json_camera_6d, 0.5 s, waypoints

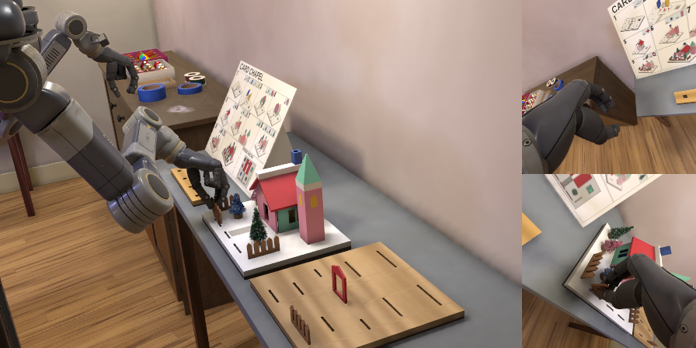R -111 65 1389, 26 97 2, 92 -25 30, 0, tips 15 40 125, 24 54 125, 7 54 126, -10 43 56, -22 42 51. L -393 -238 1728, 9 92 39, -69 34 -64, 28, tips 15 -25 124, 24 -68 125, 6 -68 125, -10 -40 66, -21 -39 59. Base. Camera 635, -9 -92 -39
{"right": {"position": [-0.111, 0.065, 1.389], "rotation": [-0.293, 0.055, 0.955, 0.921, -0.252, 0.297], "gripper": 0.000, "thumb": [0.015, 0.040, 0.125], "index": [0.024, 0.054, 0.125], "middle": [0.007, 0.054, 0.126], "ring": [-0.010, 0.043, 0.056], "little": [-0.022, 0.042, 0.051]}, "left": {"position": [-0.393, -0.238, 1.728], "rotation": [0.714, 0.215, -0.667, -0.695, 0.337, -0.635], "gripper": 0.028, "thumb": [0.015, -0.025, 0.124], "index": [0.024, -0.068, 0.125], "middle": [0.006, -0.068, 0.125], "ring": [-0.010, -0.040, 0.066], "little": [-0.021, -0.039, 0.059]}, "base": [0.000, 0.000, 0.000]}

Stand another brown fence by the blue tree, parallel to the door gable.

{"right": {"position": [-0.109, 0.072, 1.391], "rotation": [-0.293, 0.056, 0.954, 0.921, -0.251, 0.297], "gripper": 0.000, "thumb": [0.017, 0.055, 0.120], "index": [0.022, 0.048, 0.122], "middle": [0.006, 0.046, 0.122], "ring": [-0.011, 0.042, 0.056], "little": [-0.022, 0.042, 0.051]}, "left": {"position": [-0.393, -0.238, 1.728], "rotation": [0.714, 0.214, -0.667, -0.695, 0.338, -0.635], "gripper": 0.028, "thumb": [0.015, -0.026, 0.124], "index": [0.024, -0.068, 0.125], "middle": [0.006, -0.068, 0.125], "ring": [-0.010, -0.040, 0.066], "little": [-0.021, -0.039, 0.059]}, "base": [0.000, 0.000, 0.000]}
